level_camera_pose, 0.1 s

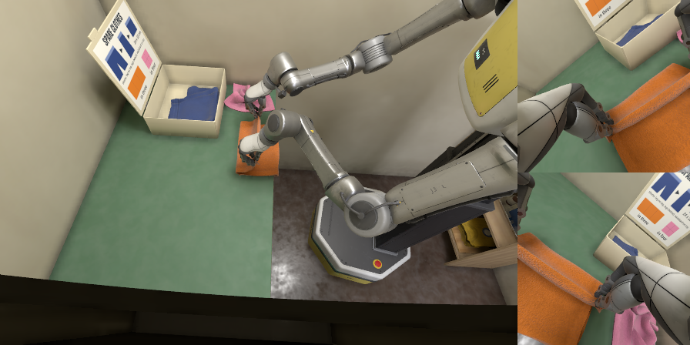R 20 781 729, 12 99 0, -99 12 3, 0, tips 17 42 135, 26 56 136, 6 55 136, -11 52 131. L 8 780 512, 12 99 0, 99 -12 -6, 0, tips 17 -41 135, 27 -55 136, 6 -55 136, -11 -51 132. Base. Camera 1654, 3 87 50, 100 -3 0
R505695432512599500401512503000t500500500i500500500m500500500r500500500 L502695378512599500599488494000t500500500i500500500m500500500r500500500 B500500500

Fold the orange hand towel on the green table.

R506696432514599500401514503000t505537482i494479491m500488493 L503696378514599499599486493000t505464484i493520491m500512493r500499500
